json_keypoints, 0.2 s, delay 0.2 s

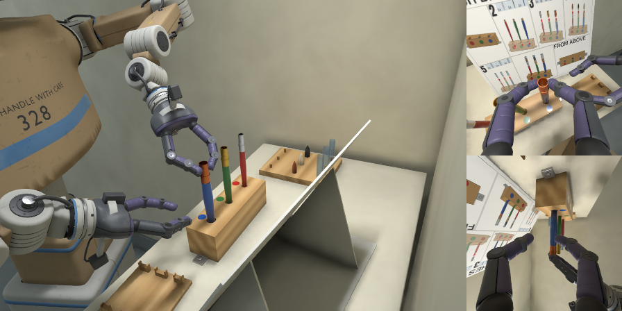R 401 -180 137, 68 61 -41, -67 74 0, 36, tips 0 -26 146, 0 26 147. L 441 -107 191, 56 -59 -58, -74 -67 -2, 11, tips 0 13 145, 0 -15 146. Base. Camera 588 -657 509, -14 87 -47, 99 12 -7
{"right": {"points": [319.6, -253.3, 185.9, 419.6, -200.6, 136.9, 382.5, -159.3, 137.2], "thumb": [0.0, -26.1, 146.3], "index": [0.0, 26.0, 146.6]}, "left": {"points": [374.1, -35.2, 261.0, 429.3, -117.1, 191.0, 452.4, -96.2, 191.8], "thumb": [0.0, 12.6, 145.1], "index": [0.0, -15.2, 145.7]}, "base": [0.0, 0.0, 0.000]}

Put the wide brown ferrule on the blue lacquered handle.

{"right": {"points": [319.7, -253.4, 185.9, 419.7, -200.8, 136.8, 382.6, -159.4, 137.1], "thumb": [0.0, -26.1, 146.4], "index": [0.0, 26.2, 146.6]}, "left": {"points": [374.6, -33.7, 275.7, 427.4, -117.7, 205.7, 455.3, -92.5, 206.5], "thumb": [0.0, 15.2, 145.4], "index": [0.0, -18.0, 145.9]}}
